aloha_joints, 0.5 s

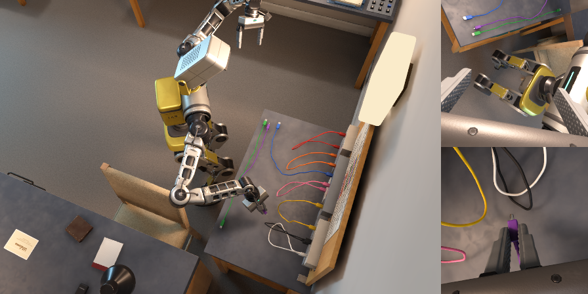R joints 92 118 -109 125 55 -63 76, 272 -539 94, 31 -33 -89, -84 -52 -11, 12. L joints 106 43 -56 94 136 -107 14, 337 130 464, -20 -53 -82, -84 -34 43, 110. Torso joints 385. Base. Camera 133 -1011 1823, 0 43 -90, 98 -15 -8
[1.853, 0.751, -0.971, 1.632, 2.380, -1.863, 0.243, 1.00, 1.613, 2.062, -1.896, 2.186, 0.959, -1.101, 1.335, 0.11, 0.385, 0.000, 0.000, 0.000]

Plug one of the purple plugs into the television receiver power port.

[1.848, 0.755, -0.971, 1.638, 2.378, -1.860, 0.241, 1.00, 1.601, 1.801, -1.948, 1.874, 0.913, -0.783, 0.960, 0.00, 0.387, 0.000, 0.000, 0.000]
